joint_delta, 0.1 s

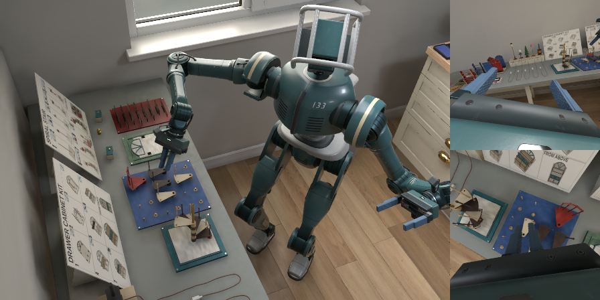R joints 76 72 -74 117 -115 70 44, 502 -314 170, 54 3 -84, 6 -100 0, 15. L joints -17 29 69 122 112 -79 115, 319 435 287, 86 -51 -7, -49 -77 -41, 110. Torso joints 371. Base. Camera 1294 454 1411, -58 -38 -73, -58 82 4

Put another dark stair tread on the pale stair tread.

R460590495513516427435500 L500500500500499500500500 B500500500
